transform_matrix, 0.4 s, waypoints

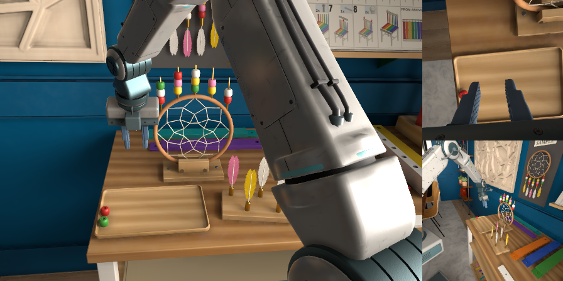R 667 -35 182, 22 -11 -97, -45 -89 0, 31. Base. Camera -22 242 590, 71 -52 -48, -56 -82 5
matrix: 0.866 -0.447 0.223 0.667 -0.434 -0.895 -0.106 -0.035 0.247 -0.005 -0.969 0.182; gripper: 0.031
base: 0.000 0.000 0.000

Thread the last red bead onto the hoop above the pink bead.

matrix: 0.867 -0.446 0.224 0.663 -0.433 -0.895 -0.106 0.059 0.247 -0.005 -0.969 0.058
